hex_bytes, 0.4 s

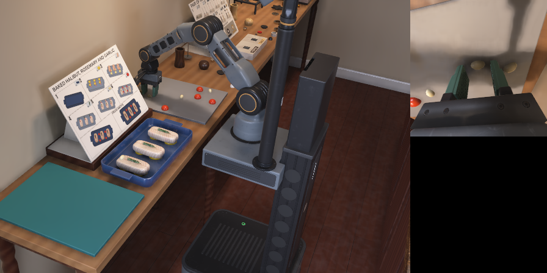R -183 1076 1914, 0 100 0, -94 0 35, 41. Base. Camera 1993, 4 56 83, 100 -6 0

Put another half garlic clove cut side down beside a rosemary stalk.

80D7FC8707FD7FF7F1C78800800800
